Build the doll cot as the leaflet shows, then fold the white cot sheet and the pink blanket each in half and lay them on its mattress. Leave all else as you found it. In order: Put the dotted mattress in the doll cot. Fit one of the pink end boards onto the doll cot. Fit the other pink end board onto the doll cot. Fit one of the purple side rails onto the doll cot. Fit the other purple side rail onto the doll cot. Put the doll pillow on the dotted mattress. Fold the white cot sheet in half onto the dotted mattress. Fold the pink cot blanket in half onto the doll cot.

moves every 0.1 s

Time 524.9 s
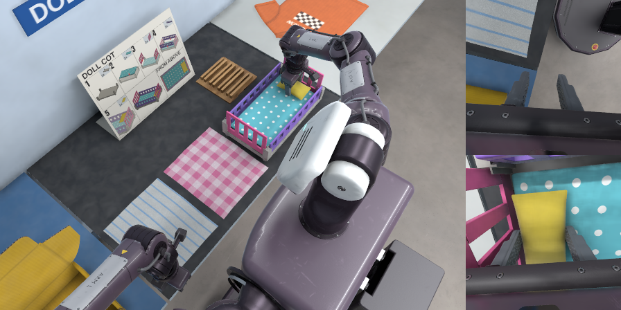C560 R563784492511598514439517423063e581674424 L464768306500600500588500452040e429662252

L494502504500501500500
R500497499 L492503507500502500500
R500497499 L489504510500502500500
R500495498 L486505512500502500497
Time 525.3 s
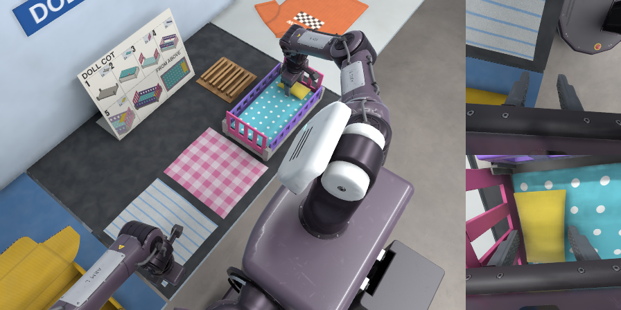C560 R563783492511598514439517423070e581674424 L460769310500600499586499450040e428663254

R499489497 L485506513501502500500
R497482494 L486506513501503500500
R493474488500498500500 L485505513500503500500
R487469481500495500492 L485505513500502500500
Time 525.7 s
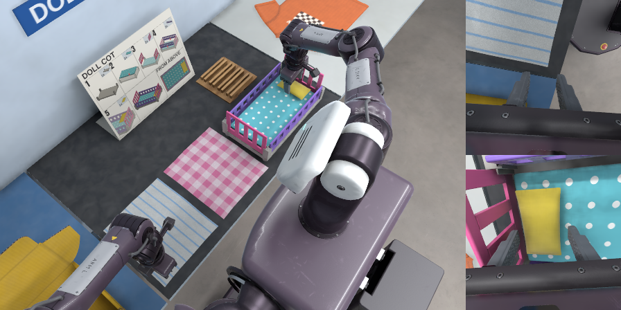C560 R562776490510598514440517422070e586669424 L453772317501600500584499446037e428664258

R478472472499491500500 L485506513500502500500
R470478464498487500487 L485506513501503500497e500500514
R467481461498486500500 L485505514501503501500
R467481461498486500483 L484505513500502501500
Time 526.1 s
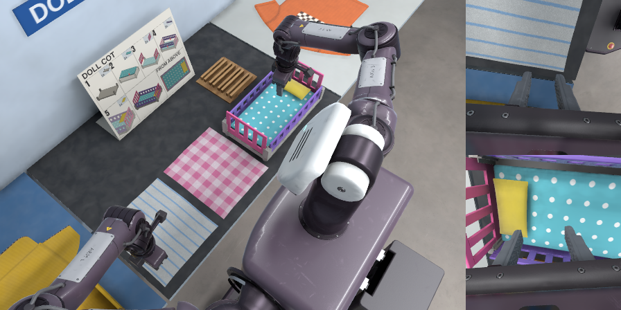C560 R550766476508599514454516412056e595665422 L446775323500600500582500443034e428664264

R467481461498486501500 L485505513500502500500
R468481461498486501494e495494501 L486506513500502500500
R468481460498485500500e493492502 L485506513501502500500
R467482460498485501494e487494504 L485505513501503500497
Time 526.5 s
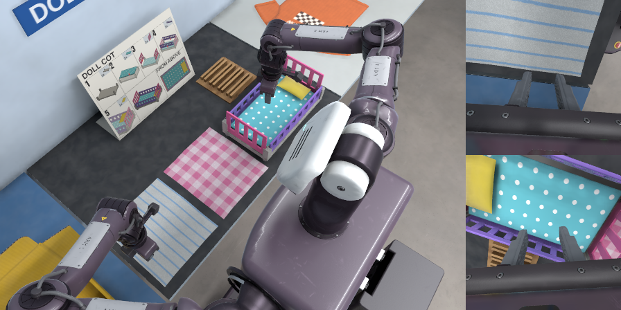C560 R535757459504599513475514404045e595662422 L440778330501600500580499440034e428665269

R467482461498486501500e486494504 L485505513500503500500
R467482461498486501494 L486505513500502500500
R467486460498486500500 L488505511500502501500
R467491459498485500497 L491503508
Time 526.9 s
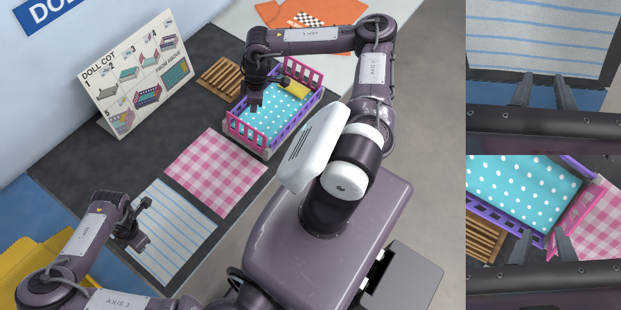C560 R520750442501599511497511401033e589659424 L433780336500600499578499437031e429667275

R466496458497485500500 L494502505501501500500
R466501458497485500500 L496501502
R466507459498485500500e460496503
R467513459499485500500e456499501
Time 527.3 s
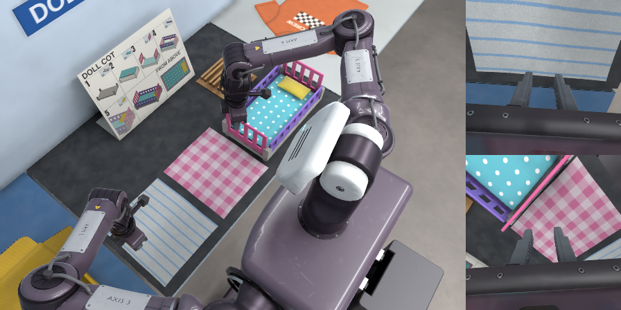C560 R505751424499600507520508402030e575658425 L431781337501600500577500437031e430668276

R468516461499485499500
R469520462498485499500
R470522462498486500500
R470521462498486500500
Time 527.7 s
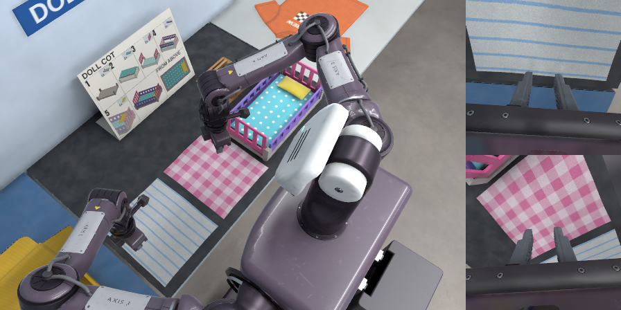C560 R491760407499600505542505409030e556661424 L431781337500600500577500437031e430668276

R470521463498486500500
R470521463499486500500
R469521462499486500500
R470521462499485500500
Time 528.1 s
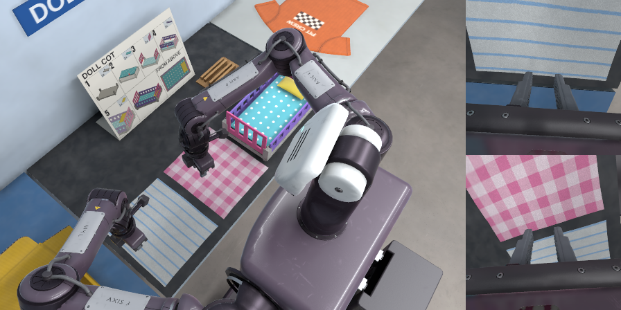C560 R477770391499600503560503420030e537667417 L431781337500600500577500437031e430668276

R470521463498485500500
R471521465498487500500 L501499500
R477516471499489500500
R485511480500492500500
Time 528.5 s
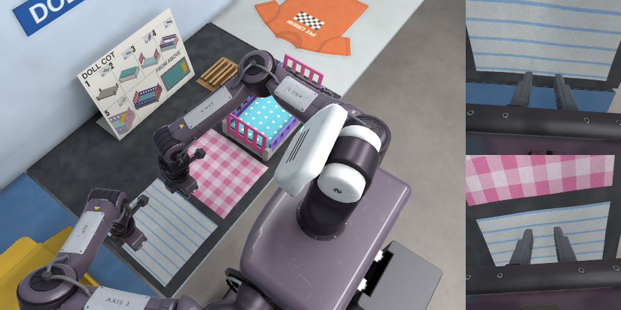C560 R464779376500600500576500434030e521674406 L431781337501600500577500437031e430668276

R494505490500496500500
R499501497
hold
hold
